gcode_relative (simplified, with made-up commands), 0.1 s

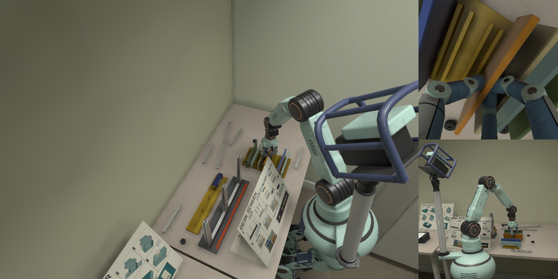R 268 -315 68, 3 0 -100, 98 -19 3, 4, tips 0 -13 146, 6 6 144, -6 6 144. Base. Camera 229 728 1266, 24 -65 -72, -96 -27 -8

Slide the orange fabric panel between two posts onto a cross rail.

G91 G1 X1.3 Y2.2 Z16.0 A0.0 B0.0 C0.0 S0.0
